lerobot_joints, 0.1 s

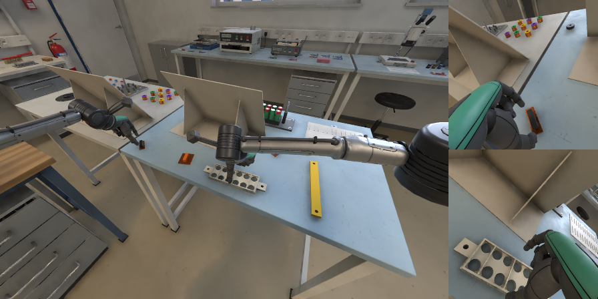R joints 92 20 -96 103 47 -91 103, 499 13 48, 1 1 -100, 95 -30 0, 54, tips 15 -1 124, 15 94 125, 7 43 74, -10 40 66, -21 39 60. L joints 89 67 -92 80 68 -45 57, 629 431 51, 12 -23 -97, -87 -49 0, 32, tips 15 -15 124, 15 -79 125, 7 -44 74, -10 -40 66, -21 -39 59. Torso joints 243. Base. Head 6 35. Camera 143 9 452, 74 8 -67, 10 -99 -1
{"right_j1.pos": 92.1, "right_j2.pos": 19.9, "right_j3.pos": -96.1, "right_j4.pos": 103.2, "right_j5.pos": 47.1, "right_j6.pos": -90.9, "right_j7.pos": 103.5, "right_grip.pos": 56, "right_thumb_x.pos": 15.0, "right_thumb_y.pos": -0.5, "right_thumb_z.pos": 124.2, "right_index_x.pos": 15.3, "right_index_y.pos": 93.9, "right_index_z.pos": 125.4, "right_middle_x.pos": 6.6, "right_middle_y.pos": 43.4, "right_middle_z.pos": 74.1, "right_ring_x.pos": -10.1, "right_ring_y.pos": 40.4, "right_ring_z.pos": 65.9, "right_little_x.pos": -21.2, "right_little_y.pos": 39.0, "right_little_z.pos": 59.8, "left_j1.pos": 89.1, "left_j2.pos": 67.2, "left_j3.pos": -91.7, "left_j4.pos": 79.7, "left_j5.pos": 68.2, "left_j6.pos": -45.2, "left_j7.pos": 56.8, "left_grip.pos": 33, "left_thumb_x.pos": 14.5, "left_thumb_y.pos": -14.5, "left_thumb_z.pos": 123.9, "left_index_x.pos": 15.1, "left_index_y.pos": -79.3, "left_index_z.pos": 125.1, "left_middle_x.pos": 6.7, "left_middle_y.pos": -43.8, "left_middle_z.pos": 73.7, "left_ring_x.pos": -9.8, "left_ring_y.pos": -40.2, "left_ring_z.pos": 66.3, "left_little_x.pos": -21.3, "left_little_y.pos": -38.6, "left_little_z.pos": 59.4, "t1.pos": 243.4, "forward.pos": 0.0, "left.pos": 0.0, "turn_left.pos": 0.0, "pan.pos": 5.9, "tilt.pos": 34.6}

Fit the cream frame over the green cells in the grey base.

{"right_j1.pos": 91.9, "right_j2.pos": 19.8, "right_j3.pos": -96.2, "right_j4.pos": 103.0, "right_j5.pos": 46.9, "right_j6.pos": -90.7, "right_j7.pos": 103.4, "right_grip.pos": 56, "right_thumb_x.pos": 15.0, "right_thumb_y.pos": 0.2, "right_thumb_z.pos": 124.2, "right_index_x.pos": 15.3, "right_index_y.pos": 94.0, "right_index_z.pos": 125.4, "right_middle_x.pos": 6.6, "right_middle_y.pos": 42.8, "right_middle_z.pos": 73.7, "right_ring_x.pos": -10.2, "right_ring_y.pos": 40.4, "right_ring_z.pos": 65.1, "right_little_x.pos": -20.9, "right_little_y.pos": 38.9, "right_little_z.pos": 59.8, "left_j1.pos": 89.0, "left_j2.pos": 67.1, "left_j3.pos": -91.8, "left_j4.pos": 79.5, "left_j5.pos": 68.1, "left_j6.pos": -44.9, "left_j7.pos": 56.8, "left_grip.pos": 34, "left_thumb_x.pos": 14.7, "left_thumb_y.pos": -14.3, "left_thumb_z.pos": 123.9, "left_index_x.pos": 15.1, "left_index_y.pos": -78.9, "left_index_z.pos": 125.1, "left_middle_x.pos": 6.7, "left_middle_y.pos": -43.8, "left_middle_z.pos": 73.8, "left_ring_x.pos": -9.8, "left_ring_y.pos": -40.3, "left_ring_z.pos": 66.4, "left_little_x.pos": -21.1, "left_little_y.pos": -38.6, "left_little_z.pos": 59.4, "t1.pos": 243.4, "forward.pos": 0.1, "left.pos": 0.1, "turn_left.pos": 0.0, "pan.pos": 5.9, "tilt.pos": 34.5}
